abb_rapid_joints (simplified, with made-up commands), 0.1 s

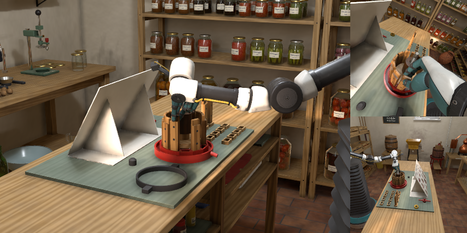R joints 57 -7 43 -46 -100 116, 635 -284 168, 29 -12 -95, -36 -93 1, 5, tips 16 36 124, 24 56 125, 7 56 125, -10 43 56, -22 41 51. Torso joints 415. Base. Camera 473 1258 639, 10 -95 -29, -99 -11 0
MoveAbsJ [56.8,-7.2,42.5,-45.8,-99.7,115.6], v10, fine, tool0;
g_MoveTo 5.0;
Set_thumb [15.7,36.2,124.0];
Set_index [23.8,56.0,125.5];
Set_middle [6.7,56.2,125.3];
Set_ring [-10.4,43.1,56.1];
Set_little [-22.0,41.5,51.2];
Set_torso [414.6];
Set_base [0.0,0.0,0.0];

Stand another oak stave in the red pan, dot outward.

MoveAbsJ [55.9,-7.0,41.7,-45.6,-98.4,116.6], v80, fine, tool0;
g_MoveTo 0.0;
Set_thumb [17.1,44.8,121.2];
Set_index [22.9,50.9,124.4];
Set_middle [6.3,52.2,123.5];
Set_ring [-10.8,42.6,55.8];
Set_little [-21.3,40.6,52.0];
Set_base [0.0,-0.1,0.0];
